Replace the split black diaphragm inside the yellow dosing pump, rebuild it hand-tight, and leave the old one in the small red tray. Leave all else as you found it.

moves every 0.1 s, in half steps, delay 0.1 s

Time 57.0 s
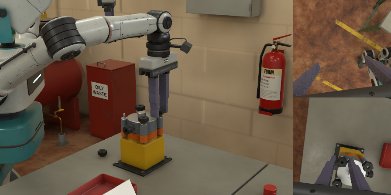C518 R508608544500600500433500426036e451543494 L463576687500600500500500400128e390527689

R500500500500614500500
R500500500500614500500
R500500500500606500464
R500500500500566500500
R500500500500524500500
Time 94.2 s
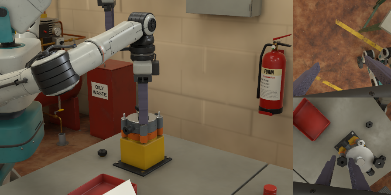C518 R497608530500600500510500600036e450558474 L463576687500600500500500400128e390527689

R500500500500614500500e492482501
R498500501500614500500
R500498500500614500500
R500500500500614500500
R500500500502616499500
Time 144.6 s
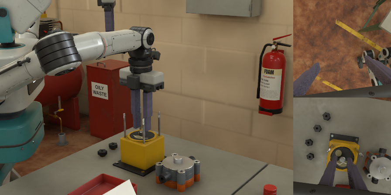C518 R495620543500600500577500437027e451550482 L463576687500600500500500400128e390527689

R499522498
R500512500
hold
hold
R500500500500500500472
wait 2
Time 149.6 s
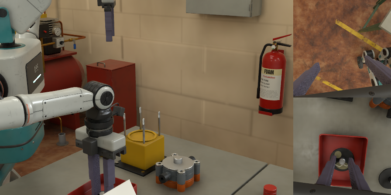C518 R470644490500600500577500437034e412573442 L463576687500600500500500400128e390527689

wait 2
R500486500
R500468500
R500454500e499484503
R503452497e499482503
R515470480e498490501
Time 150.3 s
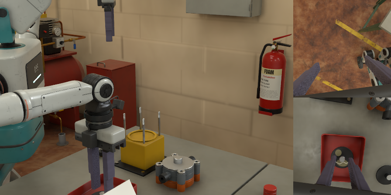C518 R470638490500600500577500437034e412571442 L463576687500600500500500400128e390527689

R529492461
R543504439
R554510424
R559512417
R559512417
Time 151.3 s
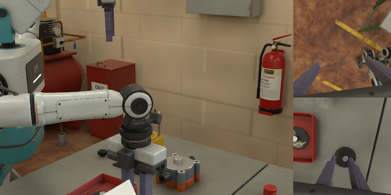C518 R493638458499600501577501437034e419570445 L463576687500600500500500400128e390527689

hold
R500500500
hold
R500502500
R501510502
R501520502
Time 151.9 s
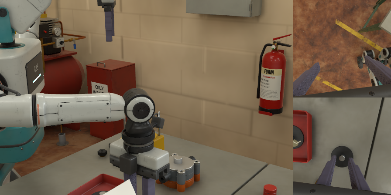C518 R494640457500600500577500437034e420570445 L463576687500600500500500400128e390527689

R501524502
R501524502
R499514503499500498500
hold
hold
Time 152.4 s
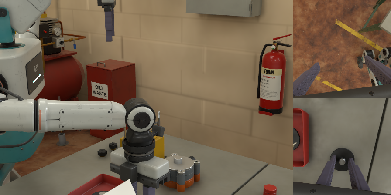C518 R494645457500600500577500437034e420571445 L463576687500600500500500400128e390527689

R502500499500500500466
hold
R500500500
hold
hold
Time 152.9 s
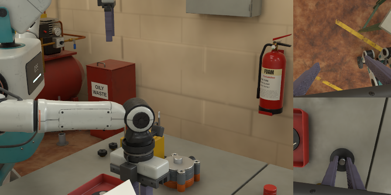C518 R494645457500600500577500437017e420571445 L463576687500600500500500400128e390527689

hold
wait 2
R500484500
R500462500
R500434504
R501412513
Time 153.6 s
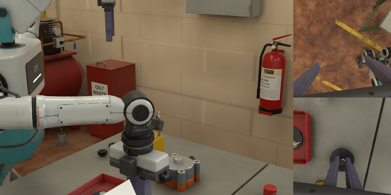C518 R494639457500600500577500437016e420571445 L463576687500600500500500400128e390527689

R501406532e510464513
R500414555e514460518
R501432576e520466520
R501450591e526468524
R503462600e530468528
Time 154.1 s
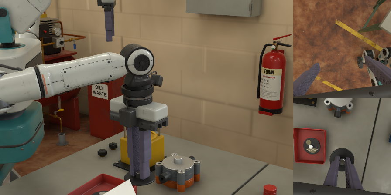C518 R494617471501600499577499437016e422562448 L463576687500600500500500400128e390527689

R502468602e533470531
R502472602e532470534
R502472602
R502470602
R502470602
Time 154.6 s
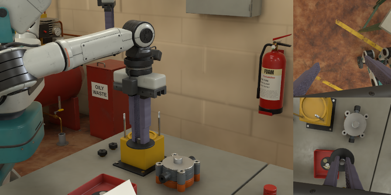C518 R495608500500600499577499437016e432553458 L463576687500600500500500400128e390527689

R502470602
R502470604e535468559
R502470604e533468564
R503472600e530470568
R501480591
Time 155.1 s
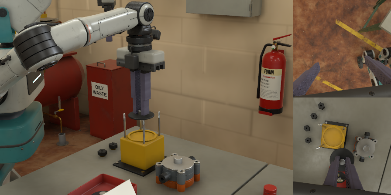C518 R495600528500600499577500437016e442545474 L463576687500600500500500400128e390527689

R502494578
R500522550
R502546523
R501558506
R501558502
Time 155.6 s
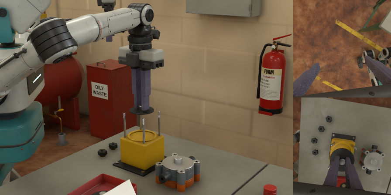C518 R495605543500600499577499437016e448543485 L463576687500600500500500400128e390527689

R500556500
R500554500
R500548500e505512496
R500536500
R500518500
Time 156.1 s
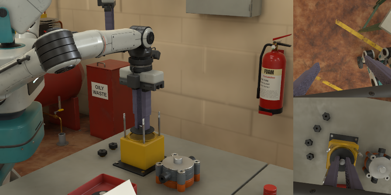C518 R495620543500600500577500437016e450549483 L463576687500600500500500400128e390527689

R499506498
hold
hold
R500504500
R500510500
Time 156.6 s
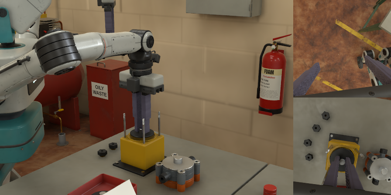C518 R495621543500600500577500437016e451549483 L463576687500600500500500400128e390527689

R500512500
R500510500
R500506500
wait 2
R500502500500500500514
hold
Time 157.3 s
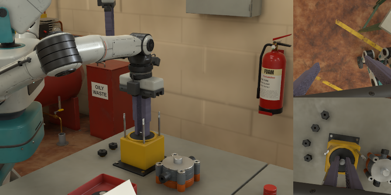C518 R495624543500600500577500437016e451550483 L463576687500600500500500400128e390527689

hold
hold
hold
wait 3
R500482500
R500464500
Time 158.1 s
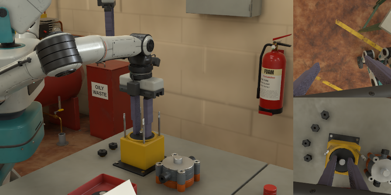C518 R495624543500600500577500437030e451550483 L463576687500600500500500400128e390527689

R500448500
R500438500
R500432500
R502434499500500500520
R509440490
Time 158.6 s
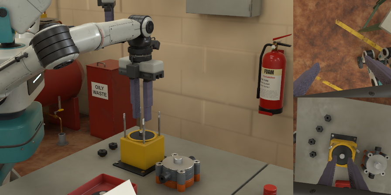C518 R495609543500600500577500437030e449546484 L463576687500600500500500400128e390527689

R522450475500500500540
R540478452500500500540e497498497
R557506431500500500540e502512490
R565522419500500500523e510524487
R566530418500500500513e513528490
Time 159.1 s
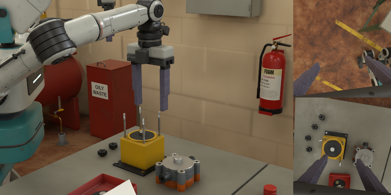C518 R504600533500600500577500437091e448544484 L463576687500600500500500400128e390527689

R559546426
R550566436
R535584456
R522592475
R509574490
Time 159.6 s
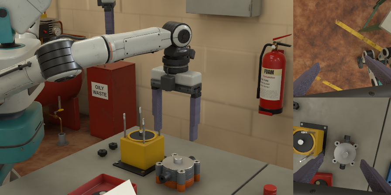C518 R518615515500600501577501437104e452554480 L463576687500600500500500400128e390527689

R502548499
R500522500
R500506500
hold
hold
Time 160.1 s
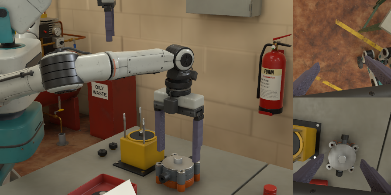C518 R519627513500600500577500437104e453559478 L463576687500600500500500400128e390527689

R500510500
R500524500
R500540500
R500550500
R500554500
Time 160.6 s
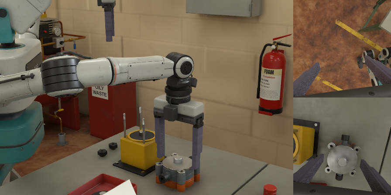C518 R519634513500600500577500437104e453561478 L463576687500600500500500400128e390527689

R500554500
R500542500
R500530500
R500516500
Re502494504
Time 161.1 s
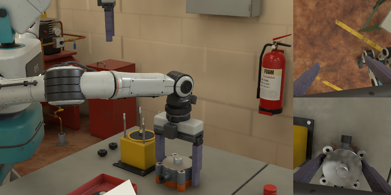C518 R519645513500600500577500437104e454567477 L463576687500600500500500400128e390527689

hold
R501498502500498500460
R500500500500498500460
R500500500500500500460
hold
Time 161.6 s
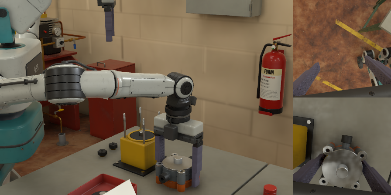C518 R519645513500600500578500437102e454566477 L463576687500600500500500400128e390527689

R500498500500500500460
R500498500500500500490
R500498500500500500490
R500498500500500500490
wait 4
R501484502
R500466500
